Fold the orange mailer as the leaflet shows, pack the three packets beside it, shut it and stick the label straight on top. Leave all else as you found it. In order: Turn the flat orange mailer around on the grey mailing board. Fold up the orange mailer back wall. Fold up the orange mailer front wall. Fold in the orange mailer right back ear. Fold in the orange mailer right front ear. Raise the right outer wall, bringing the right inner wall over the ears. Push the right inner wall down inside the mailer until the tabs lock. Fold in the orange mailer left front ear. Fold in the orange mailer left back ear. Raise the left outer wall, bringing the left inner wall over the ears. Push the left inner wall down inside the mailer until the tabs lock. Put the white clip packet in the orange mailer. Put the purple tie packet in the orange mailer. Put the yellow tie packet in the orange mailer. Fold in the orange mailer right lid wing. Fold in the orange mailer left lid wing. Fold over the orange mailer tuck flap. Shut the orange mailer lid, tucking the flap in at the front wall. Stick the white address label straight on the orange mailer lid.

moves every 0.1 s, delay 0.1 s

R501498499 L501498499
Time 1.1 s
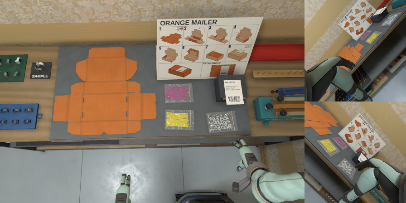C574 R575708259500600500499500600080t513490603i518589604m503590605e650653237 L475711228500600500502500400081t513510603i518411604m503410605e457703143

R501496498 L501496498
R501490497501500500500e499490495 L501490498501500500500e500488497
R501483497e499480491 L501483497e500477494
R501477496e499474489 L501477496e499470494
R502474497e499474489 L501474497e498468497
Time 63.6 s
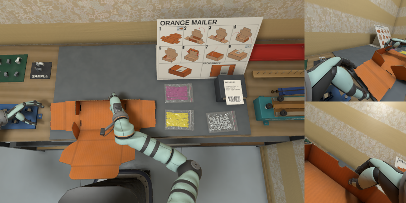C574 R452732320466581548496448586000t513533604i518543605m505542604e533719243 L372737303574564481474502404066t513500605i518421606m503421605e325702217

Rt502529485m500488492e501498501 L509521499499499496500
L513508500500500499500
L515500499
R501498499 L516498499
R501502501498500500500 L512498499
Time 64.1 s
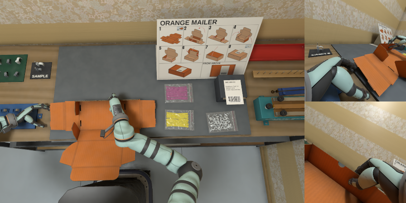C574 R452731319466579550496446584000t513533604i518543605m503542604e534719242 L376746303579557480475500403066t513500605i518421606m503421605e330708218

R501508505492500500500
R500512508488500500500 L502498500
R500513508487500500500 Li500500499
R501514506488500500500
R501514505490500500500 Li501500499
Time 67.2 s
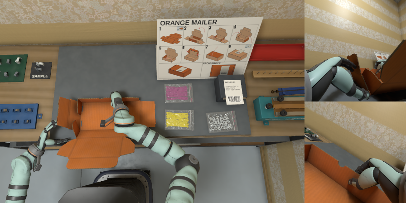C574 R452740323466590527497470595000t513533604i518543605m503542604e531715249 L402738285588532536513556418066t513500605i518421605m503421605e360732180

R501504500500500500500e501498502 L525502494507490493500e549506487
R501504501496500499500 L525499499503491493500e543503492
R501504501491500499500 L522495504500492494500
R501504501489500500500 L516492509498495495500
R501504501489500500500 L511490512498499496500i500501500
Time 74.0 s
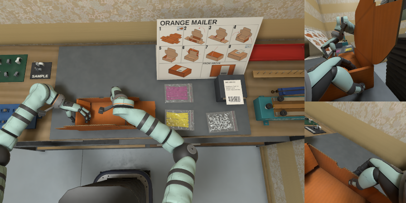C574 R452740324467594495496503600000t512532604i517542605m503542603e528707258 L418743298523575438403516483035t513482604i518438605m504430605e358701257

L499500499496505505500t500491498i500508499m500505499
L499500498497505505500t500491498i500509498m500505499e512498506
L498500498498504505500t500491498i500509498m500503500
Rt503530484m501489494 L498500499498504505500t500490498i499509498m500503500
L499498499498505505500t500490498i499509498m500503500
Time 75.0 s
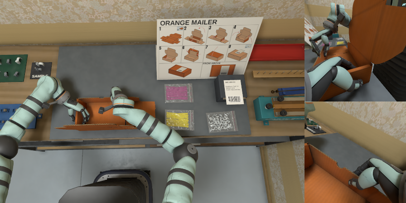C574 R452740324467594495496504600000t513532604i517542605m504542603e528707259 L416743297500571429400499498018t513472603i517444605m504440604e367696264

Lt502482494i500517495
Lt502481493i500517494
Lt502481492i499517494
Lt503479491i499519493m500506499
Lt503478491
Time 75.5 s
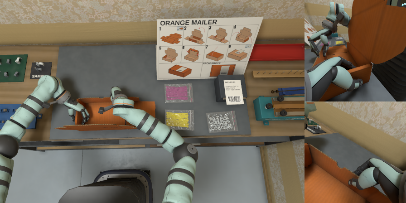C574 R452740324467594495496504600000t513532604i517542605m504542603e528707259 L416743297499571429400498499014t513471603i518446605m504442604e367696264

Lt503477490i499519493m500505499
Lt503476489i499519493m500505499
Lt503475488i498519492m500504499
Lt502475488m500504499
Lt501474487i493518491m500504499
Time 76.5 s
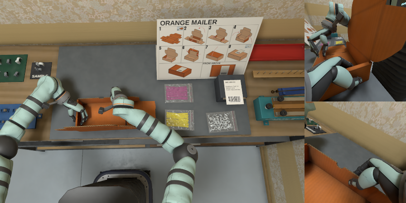C574 R452740324467594495496503600000t513532604i517542605m504542603e528707258 L415743296499571429400498499004t514467603i518451604m503450603e367696264

Rt500499500i500501500m499501500 L501506500498500500500t501484493i499512495m501500500e515505501
R500503499t500498500i500501500m500502500 L501507500497500500500t500486494i499510496m500499500e515503502
Rt500498500i500502500m499502500 L501508500496500501500t499486495i499509497m500498501e515503503
Rt500494500i500509499m499507500 L500510500495500501500t499487495i499508497e517503503
Rt500489500i500518499m499514500 L500511499494499500500m500498501e519503503
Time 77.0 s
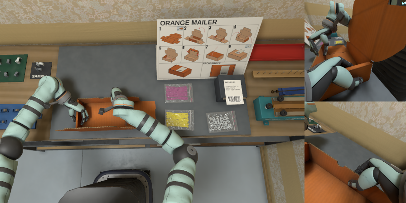C574 R452741323467594496496503600003t513530604i518545606m504546604e528707258 L416745297499570429400498500006t516469603i518452605m504449603e371697264

Rt500485500i500520498m500519501 L500512499493499500500t497488495i499507497e519502503
Rt500489500i500513500m500513501 Lt497488496
Ri500504501 Lt496488496
Ri500500501 Lt496488496i500506498
hold
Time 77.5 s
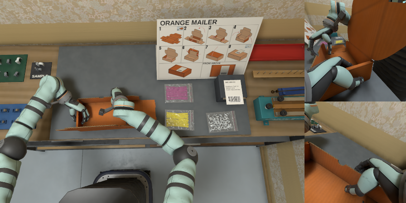C574 R452741323467594496496503600037t513515605i518566605m503564605e528707258 L416745298498571430400498500007t518470604i517452604m504448604e374698265

hold
Lt496488496m500499500
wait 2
R500501504 L498510496491499500500
R500502505
hold
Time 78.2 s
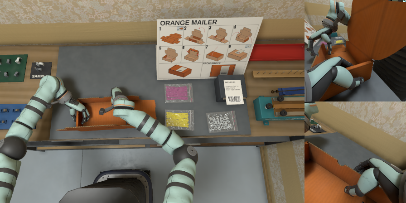C574 R452741323467594496496503600038t513514605i518565605m503565605e527707258 L416745298498571430400498500008t518470604i517452604m504447604e373698265

hold
R500487502t500502500i500498500m500499500 L498508496
R502474503501497500500t500508500i500492500m500493500 L498507496t497480492i499511496m500503499
R508474505503487501500t500512500i500488500m500489500 Lt499471485i499517492m500506498
R514480506505478501500i500492500m500489500 L498507496i499518491
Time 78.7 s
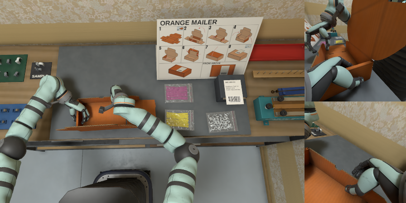C574 R453735324467594496492502600029t513518605i518560606m503561605e529705260 L416745298498571430400498500006t518469604i517452605m504448603e373698265

R518487506507473502500t501508498i500494498m500498499 Lt500471484i499520490m500505498
R519493507507472503500t500500499i500497500m500499500 L499507496
R518496507507472503500t500503499i500497499m500499500
R518497507508472502500t501514496i500490497m501494499
R518497506508472502500t500498501i500500501m500499500
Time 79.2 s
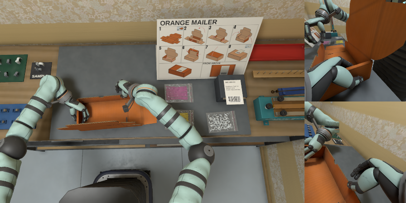C574 R463730327467594491444488582012t513527603i518551605m503553605e540698259 L416745298499571429400498500004t518468604i518452605m503451602e373698265

R518498506507471502500t500500501i500500501m500499500
R517499506507471502500t501509497i499493498m500496499
R517499506508472502500t500497501i500502500m500500501
R517500506508472502500
R517503506507472502500
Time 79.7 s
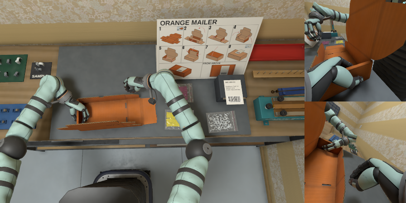C574 R474729330468594487411476540004t513532603i517547604m503550605e538696262 L416745298499571429400498500003t518468604i518452605m503451602e373698265

R516510505507473501500
R514517503506476501500
R508526500504485500500
R502530496502494499500
R501521488
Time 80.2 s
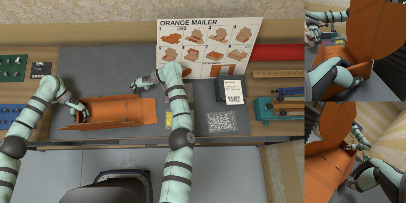C574 R481738331470594485405470499012t513527604i518551605m503552605e522690270 L416745298499571429400498500003t518468604i518452605m503451602e373698265

R500510480
R498505475502500499500
R494503474504500500500
R488502477505500501500
R483502481507500501500
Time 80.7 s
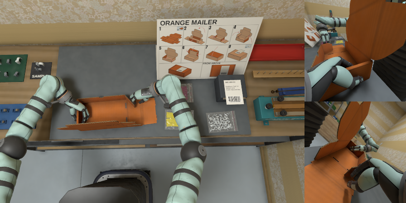C574 R480743319472595490404471498012t513527604i517551605m503552605e534701260 L416745298499571429400498500004t518468604i518452605m503451602e373698265

R479503485507502501500
R476502490507504502500
R474502495507508504500
R474501501506511505500
R476499508504507503500
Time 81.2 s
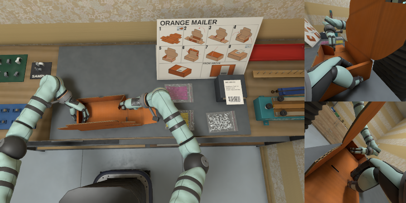C574 R468745314468594506406467503012t513527604i518551605m503551605e537710250 L416745298499571429400498500003t518468604i518452605m503451602e373698265

R480498512
R488498509
hold
R499499501
hold
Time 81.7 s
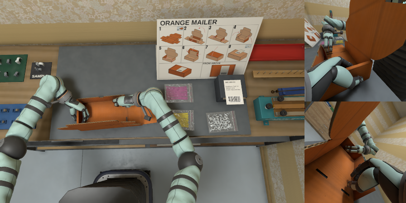C574 R461744317466594510406466505012t513527604i518551605m503551605e532712252 L416745298499571429400498500003t518468603i518452605m503451602e373698265

Rm500501500
hold
R499500500
R499499499
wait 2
R499500501
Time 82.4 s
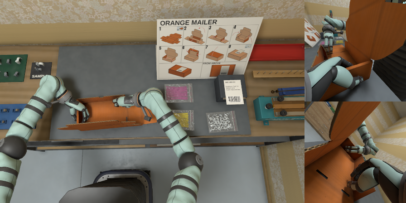C574 R461744317466594510406466505012t513527604i518551605m503552605e533712251 L416745298499570429400498500003t518468604i518452605m503451602e373698265

hold
R500491498
R503476492500498500500
R512469487500495502500
R525470483501494506500
R538483480502494511500
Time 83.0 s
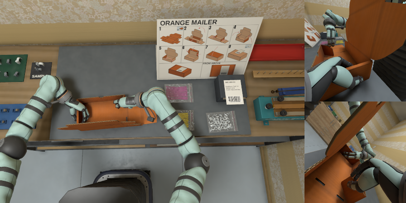C574 R465734312464593509407463501012t513527604i518551605m503552605e538710251 L416745298499571429400498500003t518468604i518452605m503451602e373698265

R548504479503492515500
R552518479504491517500
R552523476504491517500
R539521469503493513500
R518517460502496507500
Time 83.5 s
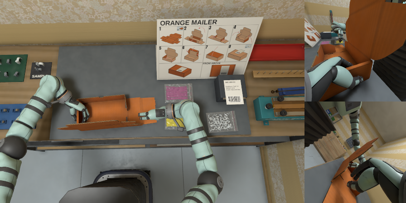C574 R490738300438578508422440485012t513527604i518551605m503552605e550714234 L416745298499570429400498500003t518468604i518452605m503451602e373698265

R495513464501498503500
R476508480
R473504499
R484501514
R493500522499500500500
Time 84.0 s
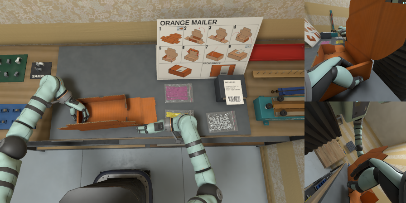C574 R485743289435575508425437482012t513527604i518551605m503552605e550720223 L416745298499570429400498500003t518468604i518452605m503451602e373698265

R496500524498500499500
R493501524495500498500m500499500
R489501523490500496500m500499500
R484500519486501495500
R480500514486501495500
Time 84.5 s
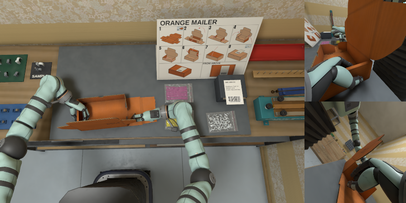C574 R481744301437578499423438489012t513527604i518551605m504551605e544717237 L416745298499570429400498500003t518467603i518452605m503451602e373698265

R477500510487498493500
R476499506488494491500
R476499502489491491500
R476499498490490491500m500501500
R478498493494492493500
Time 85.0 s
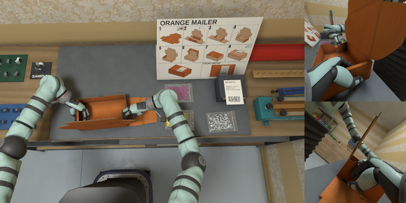C574 R469744303450583474415447495011t513527604i518551605m504551605e535711251 L416745298499570429400498500003t518467603i518452605m503451602e373698265

R482497488
R487497489i500502501
R494498494499500500500
R498499499i500502501
hold
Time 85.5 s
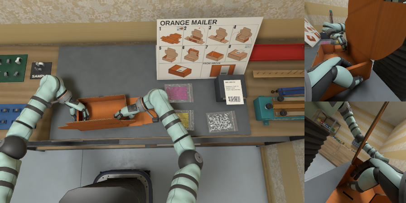C574 R463743299456584468413451492012t513527604i517551605m504552605e532711253 L416745298499570429400498500003t518467603i518452605m503451602e373698265

hold
R500487509t500496500i501506500m500504500
R502473517500501500500
R509465518497505499500i501506500
R518464515492510499500
R526476512488516498500i499499500
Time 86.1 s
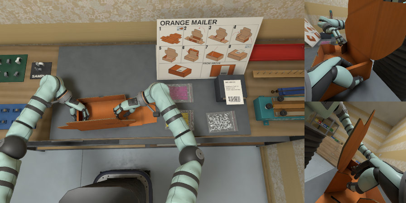C574 R465733304455583468413451496020t513523604i518557606m504555605e534706257 L416745298499570429400498500003t518467603i518452605m503451602e373698265

R531490509485521498500
R533498506483523498500
R533500505483523498500i500499500e530495480
R533501505483523498500
R533502505483523498500
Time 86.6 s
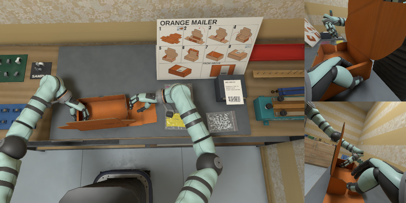C574 R481727309445576465418460541020t513523604i517556606m504556605e549702249 L416745298499570429400498500003t518467603i518452605m503451602e373698265

R532502505483523497500
R533502505483523497500
R532503505483523498500 L496506495493500497500
R531506505483522499500 L496506495494500494500
R526515504485519500500 L496505495494500492500
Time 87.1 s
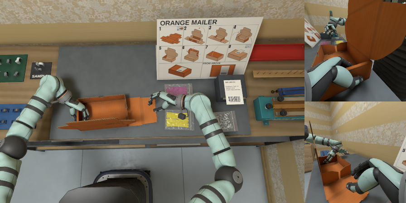C574 R500728311433567468446484582020t513523604i518556606m504556605e563697238 L416745298500570429400500500003t518467603i518452605m503451602e373698265

R518523503488515502500 L495504495494500491500
R508528502492508503500 L495504495494500492500
R500528500496502504500 L496504495494499492500e512505499
R497517499
R497505499
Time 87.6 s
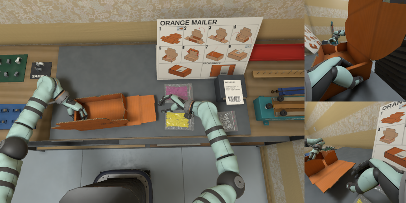C574 R508740313423558472465500594020t513523604i518556606m504556605e563700234 L415745298510570430401514501003t517467603i518452605m503451602e374700263

R492501500500500500500
R485500499
R482500499 L499504495
R482500499
R489499499 L500504495493500503500
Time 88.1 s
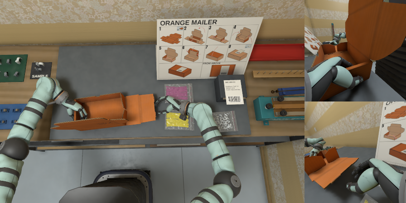C574 R503742312423557472465500594020t513523604i518556606m504556605e561702234 L415745298511570430401515500003t517467603i518452605m503451602e374700263

R496499499 L501505495493500507500
L501506495493500509500
L501506495493500509500
L501507495493500509500
Ri500499499 L501507495493500508500
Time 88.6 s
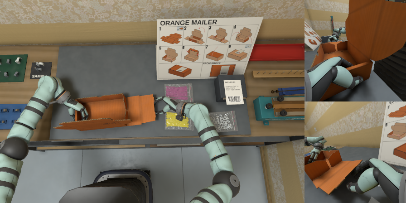C574 R501742312423557472465500594020t513523604i518556606m504556605e561702234 L416745298503570429400503500004t517468603i518452605m503451602e374699264

L500507495493500505500
hold
L498507495
hold
R499498499501500500500t500497500i500504501m500504500
R498491493504499501500t500491500i501511501m500509500
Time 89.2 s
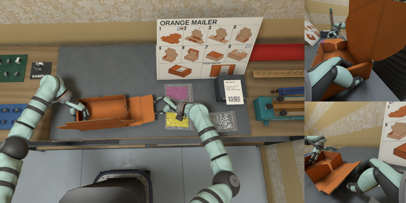C574 R501742312423557472465500594020t513523604i518555605m504556605e561702234 L416745298498570429400496500004t517468604i518452605m503451602e374699264

R497484486509498502500t500486500i501519500m500514500e510498484
R494483485515496503500t500483500i501524498m500516500
R491486487519493503500t500485500i500523497m500514500
R490490492521490502500i500517497m500509500
R489492498521488501500
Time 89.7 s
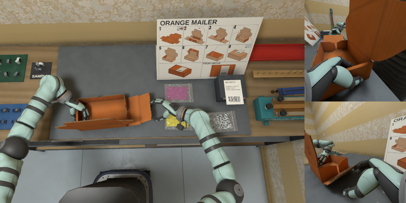C574 R498736306422560479460479589060t513505605i518582604m503574605e563704227 L416745298498570428400496499004t517468604i518452605m503451602e374698264

R488493500521487501500i501503500
R487494501520487500500i501498501
R486496502520487499500i501495501
R485496502520487499500i501494501
R484496502519486498500i501494501
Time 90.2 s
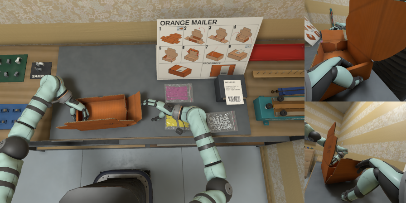C574 R493733306426566487442447562070t513500605i517587604m503578605e556712229 L416745298497570428400496500004t517468604i518452605m503451602e375698264

R484497502519486498500i501495501
R484498503519485499500i500496501
R484499503518484498500i500497501
R483499504517484498500
R483500504516485498500
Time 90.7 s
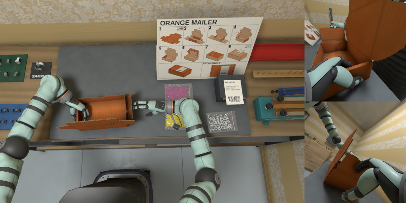C574 R485732307431572492429433521065t513500605i518578605m503578605e547714238 L416745298497570428400496500004t517468604i518452605m503451602e375698264

R481501503512488499500
R480502501507493499500
R482503499501497500500i500501500
R485505497496499500500
R487508496494500500500
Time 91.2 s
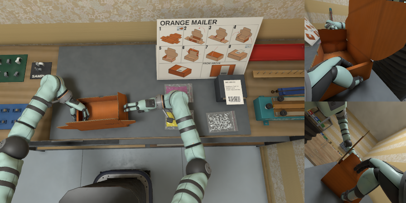C574 R475733308432573493427432495065t513500605i518577606m503578605e539713246 L416745298497570428400496500004t517468604i518452605m503451602e375698264

R488510495492500500500
R486509493490500499500m501501501
R485507491489500496500
R483503492487499492500
R482501494486498490500
